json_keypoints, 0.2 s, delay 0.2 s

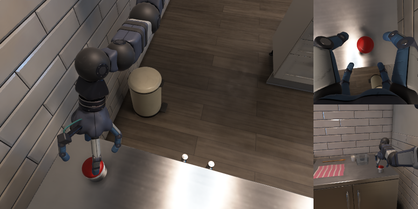R 683 -36 109, 46 -6 -89, -71 -63 -33, 109, tips 0 -63 147, 63 0 147, 0 63 147, -62 0 147. Base. Camera 825 199 643, -53 -17 -83, -28 96 -2
{"arm": {"points": [627.3, -28.7, 214.8, 728.1, 5.1, 129.6, 637.0, -76.2, 87.4], "thumb": [0.0, -62.6, 146.8], "index": [62.5, 0.3, 146.7], "middle": [0.1, 62.7, 147.0], "ring": [-62.5, 0.2, 146.8]}, "base": [0.0, 0.0, 0.000]}

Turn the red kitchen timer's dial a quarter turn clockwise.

{"arm": {"points": [612.5, -33.3, 263.4, 707.5, 7.4, 174.2, 619.5, -80.2, 135.4], "thumb": [0.0, -62.6, 147.1], "index": [62.5, 0.5, 146.8], "middle": [0.1, 63.1, 147.2], "ring": [-62.7, 0.0, 147.0]}, "base": [-0.2, 0.0, 0.000]}
